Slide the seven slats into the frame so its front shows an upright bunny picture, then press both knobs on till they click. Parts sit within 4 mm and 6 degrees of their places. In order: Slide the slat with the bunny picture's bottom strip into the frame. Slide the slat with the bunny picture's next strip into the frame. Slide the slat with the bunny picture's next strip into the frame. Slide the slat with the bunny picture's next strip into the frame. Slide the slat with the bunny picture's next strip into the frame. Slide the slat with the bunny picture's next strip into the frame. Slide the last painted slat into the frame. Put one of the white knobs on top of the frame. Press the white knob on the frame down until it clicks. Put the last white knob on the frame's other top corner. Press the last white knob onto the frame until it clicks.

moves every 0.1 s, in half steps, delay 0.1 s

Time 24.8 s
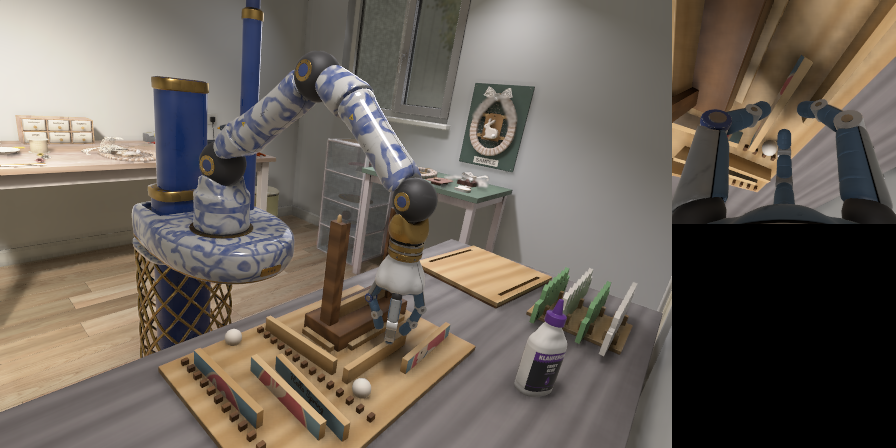C519 R538604405500600500572500430035t500474646i522513646m478513646e492495454

R492540494t500502500i498499500m501499500
R498534499t500508500i493496500m506496500
R500526500t500504500i497498500m502498500
R500514500t500504499i495497498m505497498
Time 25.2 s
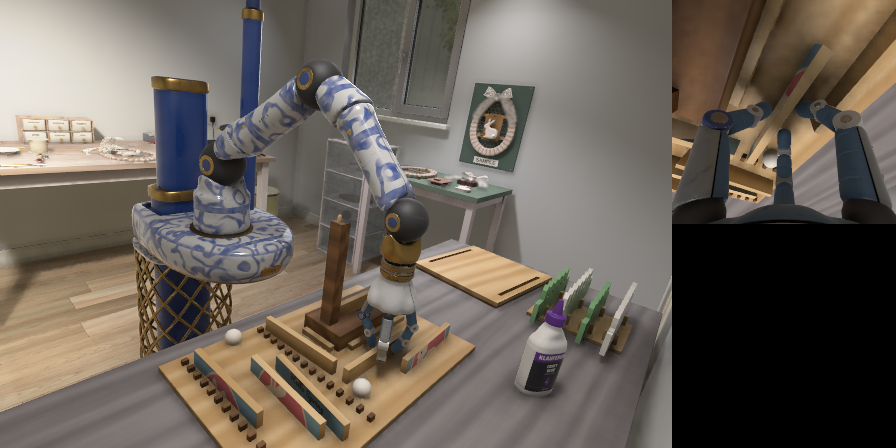C519 R536612403500600500572500430027t500479646i519511647m481511646e494498451

Rt500502500i498499500m501499500
Rt500504501i497498501m503498501
hold
Rt500504500i497498500m504498500
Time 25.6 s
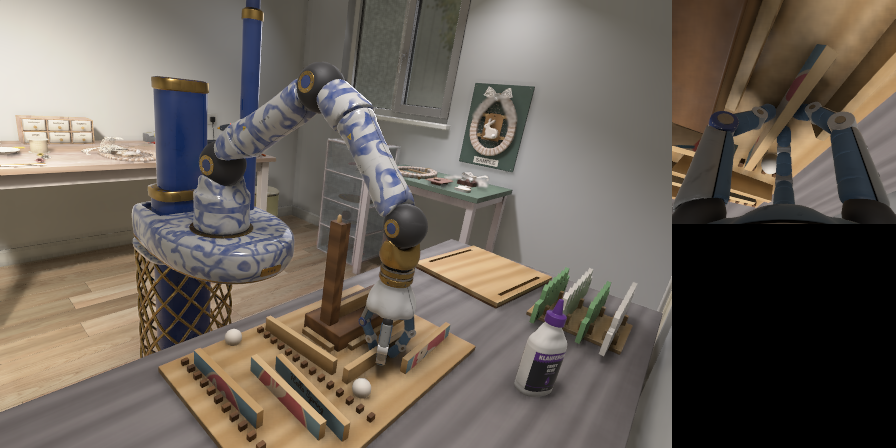C519 R536613403500600500572500430020t500482647i516509647m484509647e494499451

Rt500503498i497498498m503498498
Rt500506497i492495496m507496496
Rt500509495i489493493m510493494
hold
